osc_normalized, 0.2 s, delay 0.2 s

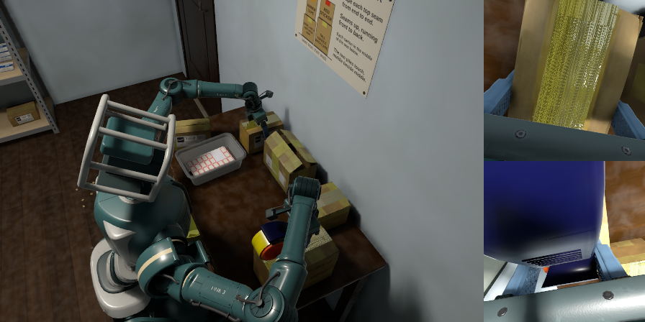R 402 -251 1000, 0 0 -100, 0 100 0, 58. L 596 357 856, 25 0 -97, -1 -100 0, 98. Base. Camera 43 -683 1895, 28 63 -73, 91 -42 -2

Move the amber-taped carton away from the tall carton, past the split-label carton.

[0.000, 0.000, 0.000, 0.000, 0.000, 0.000, 0.13, 0.002, 0.001, -0.007, 0.000, 0.000, 0.000, -0.71, 0.000, 0.000, 0.000]
